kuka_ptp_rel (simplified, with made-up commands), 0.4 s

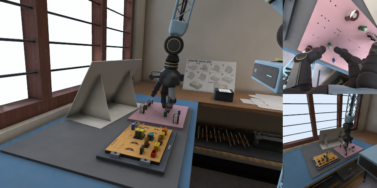R joints -3 35 -3 135 -10 8 67, 520 -16 78, 5 -5 -100, 54 -84 7, 25, tips 0 -25 176, 30 125 157, 0 23 178, -30 121 160. Torso joints 597. Base. Camera 347 827 330, 33 -92 -23, -94 -35 6

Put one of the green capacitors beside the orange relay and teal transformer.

PTP_REL {A1 -0.16, A2 0.08, A3 -0.32, A4 -0.06, A5 0.11, A6 0.08, A7 0.17}
GRIP(24.4)
SET_ring({ring_x 0.0, ring_y -1.0, ring_z 0.8})
